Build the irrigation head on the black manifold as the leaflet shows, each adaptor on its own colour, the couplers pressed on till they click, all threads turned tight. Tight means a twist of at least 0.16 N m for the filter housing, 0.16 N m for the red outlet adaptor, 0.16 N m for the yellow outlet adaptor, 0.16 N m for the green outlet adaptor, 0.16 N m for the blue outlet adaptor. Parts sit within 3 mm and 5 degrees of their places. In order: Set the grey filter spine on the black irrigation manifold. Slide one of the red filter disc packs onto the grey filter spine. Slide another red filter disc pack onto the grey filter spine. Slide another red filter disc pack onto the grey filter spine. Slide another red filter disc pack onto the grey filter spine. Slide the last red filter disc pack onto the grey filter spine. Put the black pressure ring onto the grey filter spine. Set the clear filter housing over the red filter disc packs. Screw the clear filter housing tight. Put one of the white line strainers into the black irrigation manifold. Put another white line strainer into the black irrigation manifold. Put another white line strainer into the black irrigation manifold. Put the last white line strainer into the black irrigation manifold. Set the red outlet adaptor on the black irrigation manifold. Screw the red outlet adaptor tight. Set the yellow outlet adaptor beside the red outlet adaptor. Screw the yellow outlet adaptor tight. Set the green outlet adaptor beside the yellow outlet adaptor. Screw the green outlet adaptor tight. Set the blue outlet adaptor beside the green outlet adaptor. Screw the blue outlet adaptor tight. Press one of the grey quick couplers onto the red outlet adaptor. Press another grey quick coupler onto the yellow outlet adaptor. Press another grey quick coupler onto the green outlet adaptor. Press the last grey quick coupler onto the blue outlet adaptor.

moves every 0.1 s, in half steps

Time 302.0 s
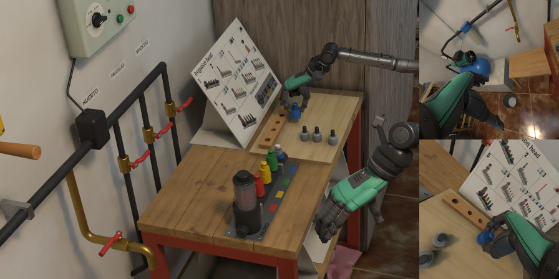C532 R541784731500600500405500530022t515528624i524565625m506566625r490540559l479540553e642739694 L544720512500600500599500515096t515512623i521394624m504394625r487393622l472396602e630690459

R481470440500446500500t501513497l500501499
R479472438500444500500t501515496i499492498m499493498r500501499l500501499
R477476437500444500500t501517495m499492497
R478478435500444500500t501518495i499491497m500491497r499502499l500501499
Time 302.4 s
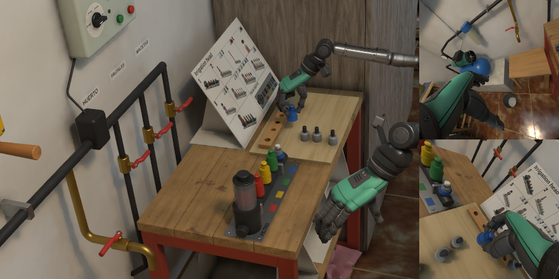C532 R536778717500600501401500487021t515529624i524565625m506566625r490541557l478541551e639736697 L544720512500600500599500515096t515512623i521394624m504394625r487393622l472396602e630690459

R478478435500444500500m500491497
R478478435500444500500
R477478437500444500500
R477478437500446500500
